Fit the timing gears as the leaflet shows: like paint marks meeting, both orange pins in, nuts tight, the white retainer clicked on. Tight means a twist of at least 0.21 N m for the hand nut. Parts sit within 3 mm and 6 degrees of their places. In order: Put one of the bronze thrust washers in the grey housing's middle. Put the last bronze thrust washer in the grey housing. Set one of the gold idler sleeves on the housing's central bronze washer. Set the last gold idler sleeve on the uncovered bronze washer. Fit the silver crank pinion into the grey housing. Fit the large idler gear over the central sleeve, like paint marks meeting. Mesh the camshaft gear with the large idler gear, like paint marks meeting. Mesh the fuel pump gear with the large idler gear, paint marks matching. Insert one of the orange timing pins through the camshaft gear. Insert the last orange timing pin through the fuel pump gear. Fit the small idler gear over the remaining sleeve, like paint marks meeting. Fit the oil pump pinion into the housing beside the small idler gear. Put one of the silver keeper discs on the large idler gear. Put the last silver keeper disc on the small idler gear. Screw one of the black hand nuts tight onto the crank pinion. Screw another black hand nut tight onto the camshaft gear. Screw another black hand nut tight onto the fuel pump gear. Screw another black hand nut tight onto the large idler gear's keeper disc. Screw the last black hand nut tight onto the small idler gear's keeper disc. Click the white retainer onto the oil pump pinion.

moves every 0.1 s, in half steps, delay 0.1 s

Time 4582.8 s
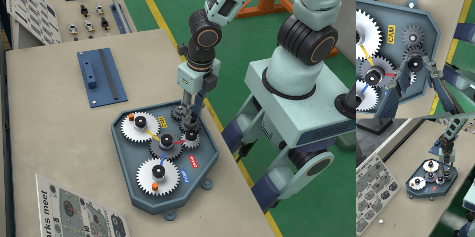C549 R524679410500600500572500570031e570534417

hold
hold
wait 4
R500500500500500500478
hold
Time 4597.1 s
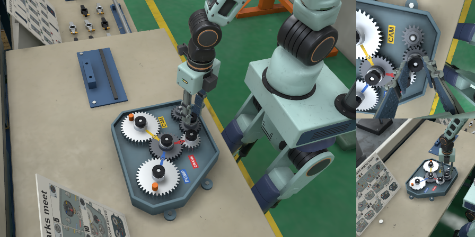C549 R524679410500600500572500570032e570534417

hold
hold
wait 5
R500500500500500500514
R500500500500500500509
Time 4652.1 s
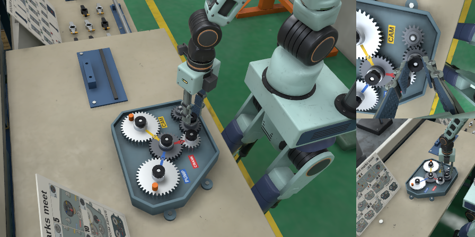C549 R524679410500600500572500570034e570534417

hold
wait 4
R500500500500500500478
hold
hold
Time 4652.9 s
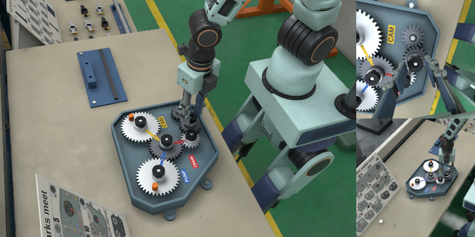C549 R524679410500600500572500570039e570534417

hold
hold
hold
hold
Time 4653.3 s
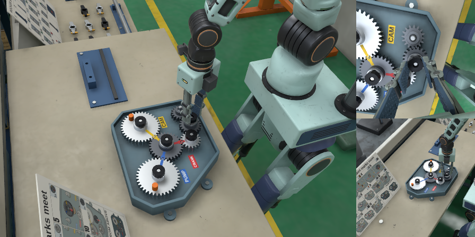C549 R524679410500600500572500570031e570534417

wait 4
R500500500500500500514
R500500500500500500509
hold
hold
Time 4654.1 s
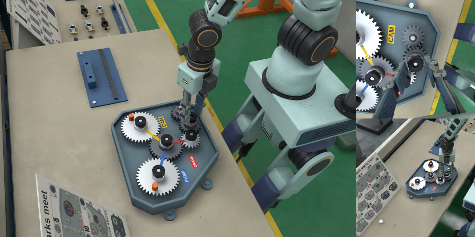C549 R524679410500600500572500570041e570534417

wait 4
R500500500500500500478
hold
hold
hold
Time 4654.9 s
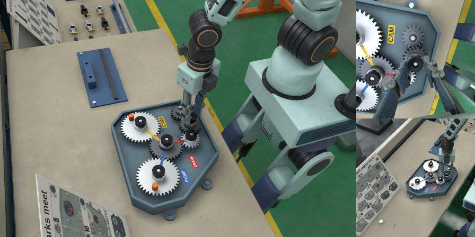C549 R524679410500600500572500570032e570534417

hold
hold
hold
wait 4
R500500500500500500514
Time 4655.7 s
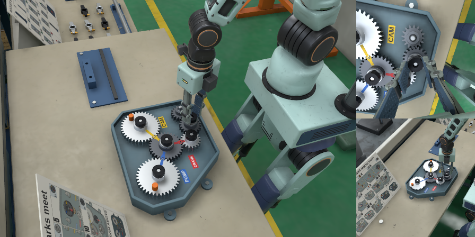C549 R524679410500600500572500570031e570534417

R500500500500500500509
hold
hold
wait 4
R500500500500500500478
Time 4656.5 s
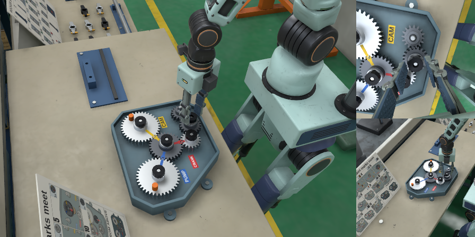C549 R524679410500600500572500570041e570534417

hold
hold
hold
hold
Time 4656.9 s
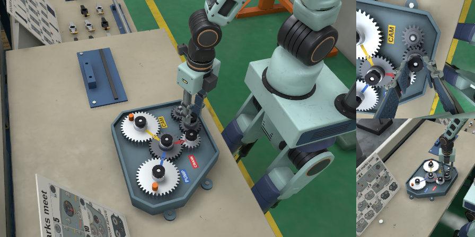C549 R524679410500600500572500570032e570534417

hold
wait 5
R500500500500500500514
R500500500500500500509
hold
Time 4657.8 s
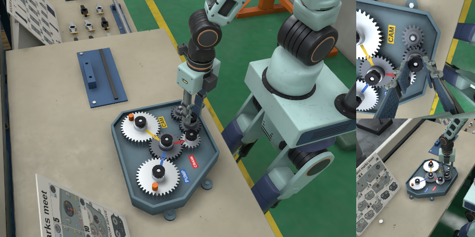C549 R524679410500600500572500570033e570534417

hold
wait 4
R500500500500500500478
hold
hold
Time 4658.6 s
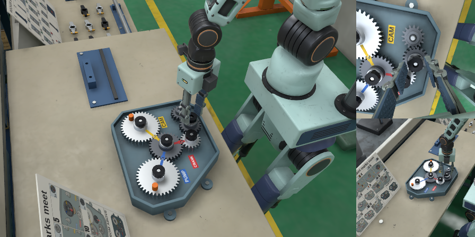C549 R524679410500600500572500570038e570534417

hold
hold
hold
hold
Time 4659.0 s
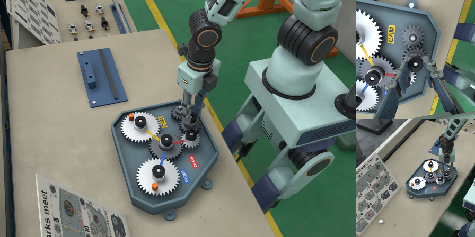C549 R524679410500600500572500570031e570534417

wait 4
R500500500500500500514
R500500500500500500509
hold
hold
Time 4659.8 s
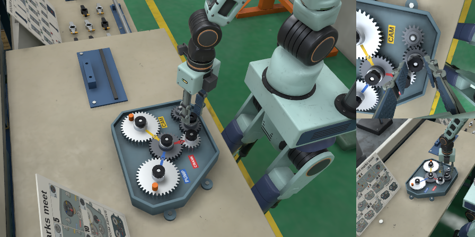C549 R524679410500600500572500570041e570534417

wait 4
R500500500500500500478
hold
hold
hold
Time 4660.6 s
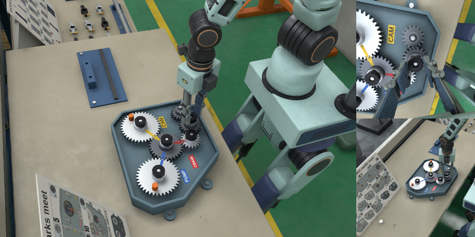C549 R524679410500600500572500570032e570534417

hold
hold
hold
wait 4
R500500500500500500514
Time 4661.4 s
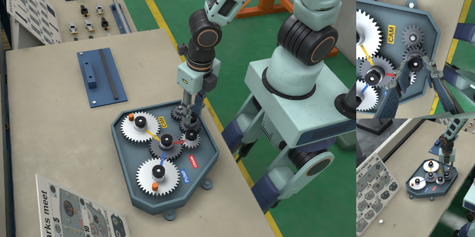C549 R524679410500600500572500570031e570534417

R500500500500500500509
hold
hold
hold
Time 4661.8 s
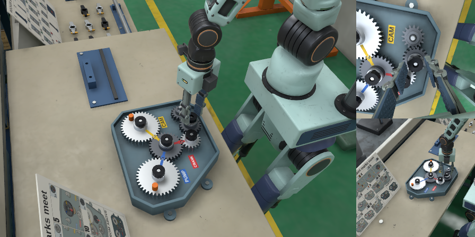C549 R524679410500600500572500570041e570534417

hold
hold
hold
R500500500500500500478
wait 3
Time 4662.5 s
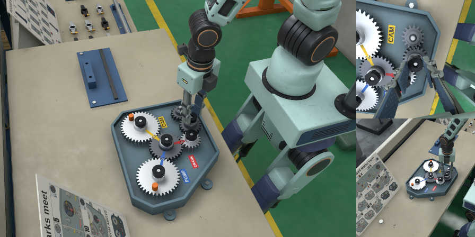C549 R524679410500600500572500570032e570534417

hold
hold
hold
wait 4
R500500500500500500515
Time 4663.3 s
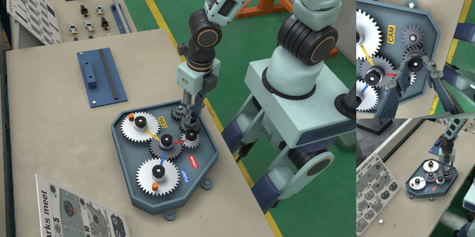C549 R524679410500600500572500570031e570534417

R500500500500500500509
hold
hold
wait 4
R500500500500500500478
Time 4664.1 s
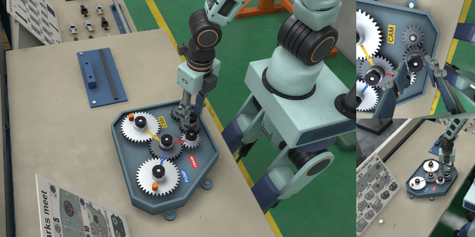C549 R524679410500600500572500570041e570534417

hold
hold
hold
hold
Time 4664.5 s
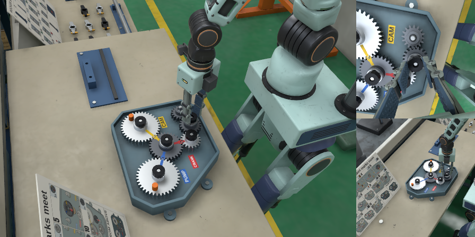C549 R524679410500600500572500570032e570534417

hold
hold
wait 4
R500500500500500500514
R500500500500500500509
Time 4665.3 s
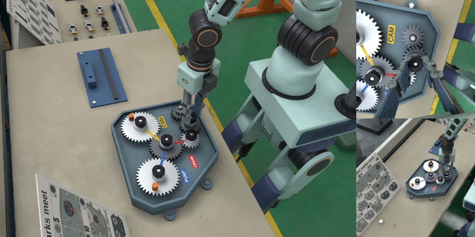C549 R524679410500600500572500570031e570534417

hold
hold
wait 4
R500500500500500500478
hold
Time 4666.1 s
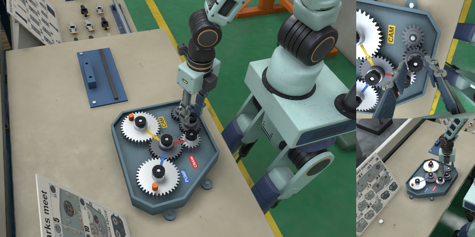C549 R524679410500600500572500570041e570534417

hold
hold
hold
hold
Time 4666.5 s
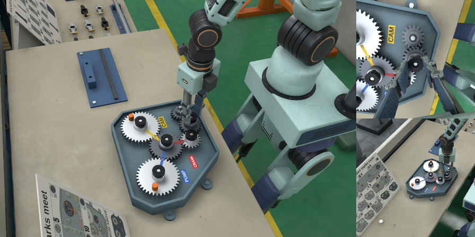C549 R524679410500600500572500570032e570534417

hold
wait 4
R500500500500500500514
R500500500500500500509
hold
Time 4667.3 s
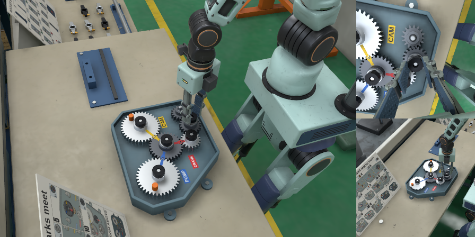C549 R524679410500600500572500570034e570534417

hold
hold
hold
hold
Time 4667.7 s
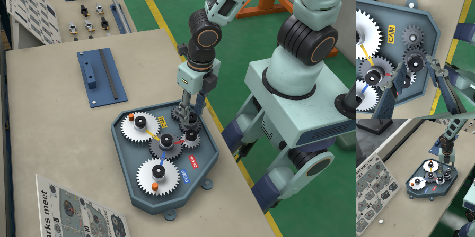C549 R524679410500600500572500570041e570534417

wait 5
R500500500500500500478
hold
hold
hold
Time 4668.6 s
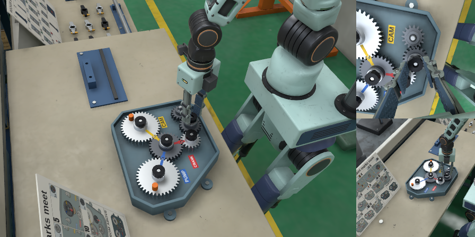C549 R524679410500600500572500570032e570534417

hold
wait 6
R500500500500500500515
R500500500500500500509
hold
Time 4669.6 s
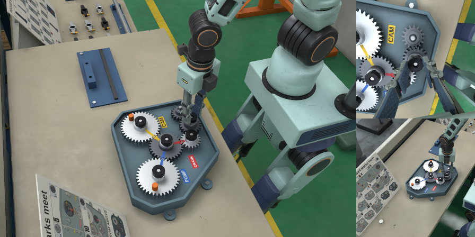C549 R524679410500600500572500570031e570534417

hold
hold
hold
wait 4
R500500500500500500478
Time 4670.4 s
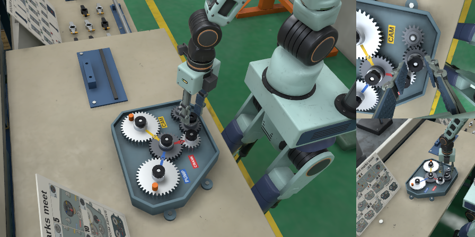C549 R524679410500600500572500570041e570534417

hold
hold
hold
hold
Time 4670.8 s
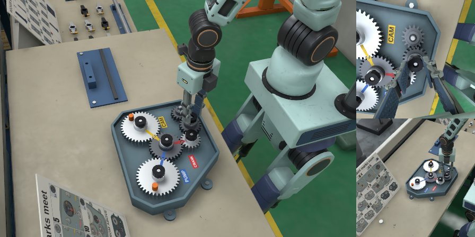C549 R524679410500600500572500570032e570534417

hold
hold
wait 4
R500500500500500500514
R500500500500500500509
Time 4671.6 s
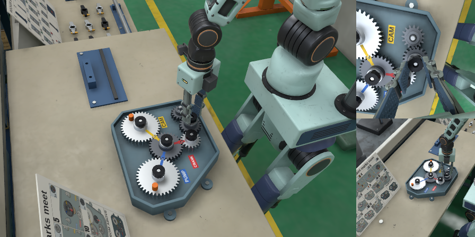C549 R524679410500600500572500570032e570534417

hold
hold
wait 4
R500500500500500500478
hold
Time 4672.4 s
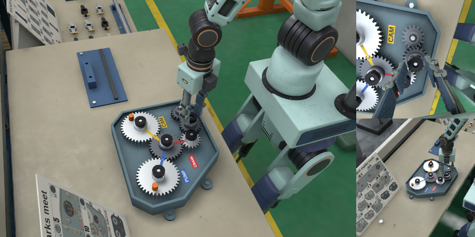C549 R524679410500600500572500570041e570534417

hold
hold
hold
hold
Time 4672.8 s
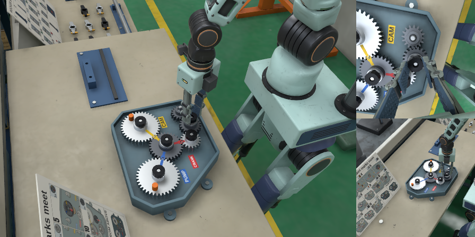C549 R524679410500600500572500570032e570534417

hold
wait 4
R500500500500500500514
R500500500500500500509
hold
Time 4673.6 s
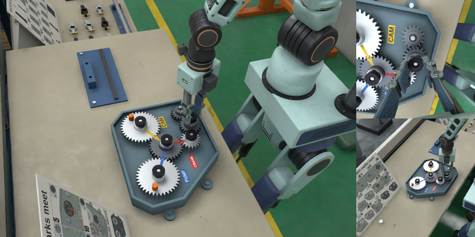C549 R524679410500600500572500570033e570534417

hold
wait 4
R500500500500500500478
hold
hold
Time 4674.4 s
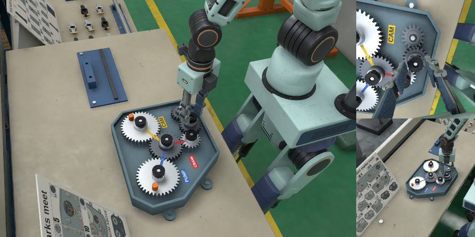C549 R524679410500600500572500570039e570534417

hold
hold
hold
hold
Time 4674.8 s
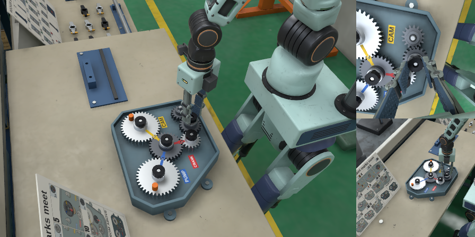C549 R524679410500600500572500570031e570534417

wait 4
R500500500500500500514
R500500500500500500509
hold
hold
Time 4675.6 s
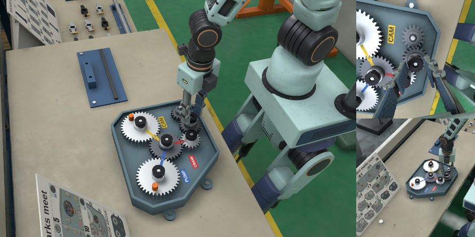C549 R524679410500600500572500570041e570534417

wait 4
R500500500500500500478
hold
hold
hold
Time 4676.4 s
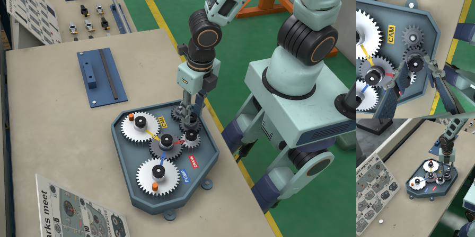C549 R524679410500600500572500570033e570534417

hold
hold
hold
hold
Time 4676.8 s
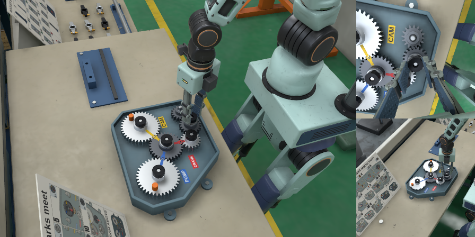C549 R524679410500600500572500570031e570534417

hold
hold
hold
R500500500500500500515
R500500500500500500509
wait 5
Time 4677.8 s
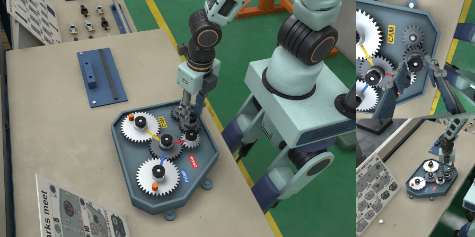C549 R524679410500600500572500570040e570534417

hold
hold
hold
R500500500500500500478
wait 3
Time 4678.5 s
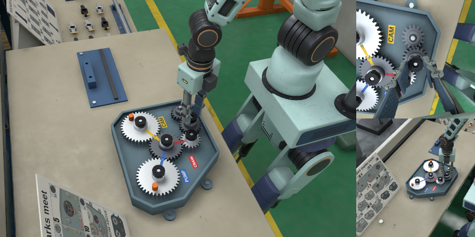C549 R524679410500600500572500570032e570534417

hold
hold
hold
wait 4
R500500500500500500515
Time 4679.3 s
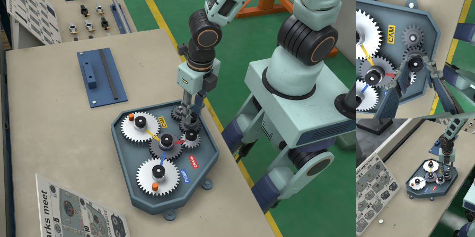C549 R524679410500600500572500570031e570534417

R500500500500500500509
hold
hold
hold
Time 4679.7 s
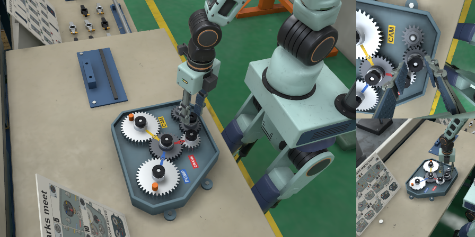C549 R524679410500600500572500570041e570534417

hold
hold
hold
R500500500500500500478
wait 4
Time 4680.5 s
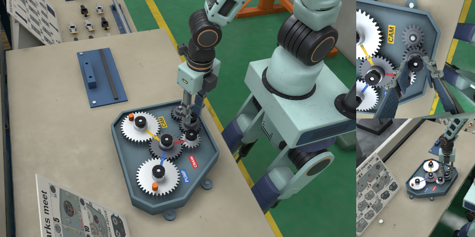C549 R524679410500600500572500570032e570534417

hold
hold
hold
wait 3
R500500500500500500514
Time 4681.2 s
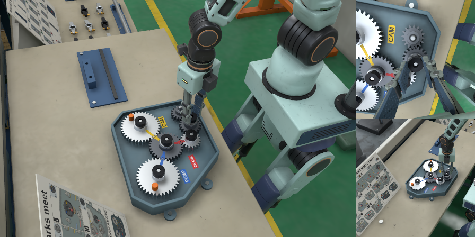C549 R524679410500600500572500570031e570534417

R500500500500500500509
hold
hold
hold
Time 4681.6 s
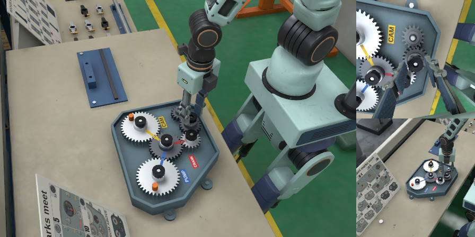C549 R524679410500600500572500570040e570534417

hold
hold
hold
R500500500500500500478
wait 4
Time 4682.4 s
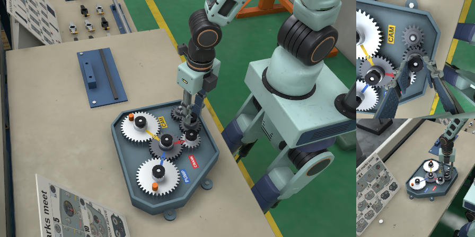C549 R524679410500600500572500570032e570534417

hold
hold
hold
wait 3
R500500500500500500515
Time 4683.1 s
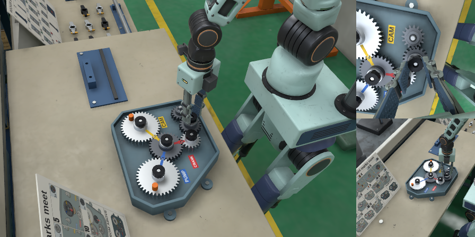C549 R524679410500600500572500570031e570534417

R500500500500500500509
hold
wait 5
R500500500500500500478
hold
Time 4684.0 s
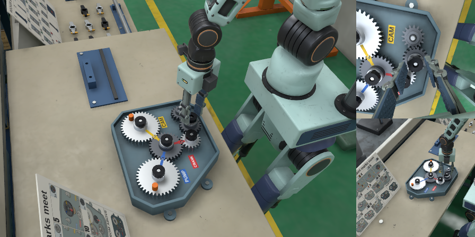C549 R524679410500600500572500570041e570534417

hold
hold
hold
hold
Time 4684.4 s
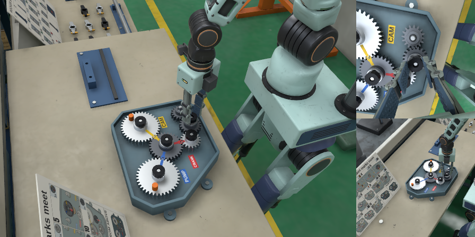C549 R524679410500600500572500570032e570534417

hold
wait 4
R500500500500500500515
R500500500500500500509
hold
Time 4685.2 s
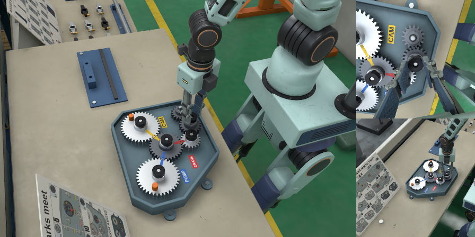C549 R524679410500600500572500570033e570534417

hold
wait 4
R500500500500500500478
hold
hold
